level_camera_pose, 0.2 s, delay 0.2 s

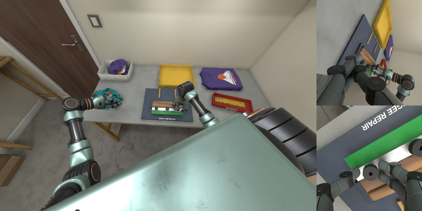R 157 695 406, 0 100 0, -87 0 50, 30, tips 0 -24 145, 12 23 147, -12 23 146. L -252 546 386, 69 50 52, 40 -87 30, 0, tips 0 -27 140, 12 -20 155, -12 -17 153. Base. Camera 1554, 0 85 53, 100 0 0
R539674352500600500413500550030t500500500i500500500m500500500 L437636347569550552540413530000t500500500i500500500m500500500 B500500500

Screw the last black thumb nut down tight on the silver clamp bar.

R539674352500600500408500461030 Lt500494495i500506499m500503500
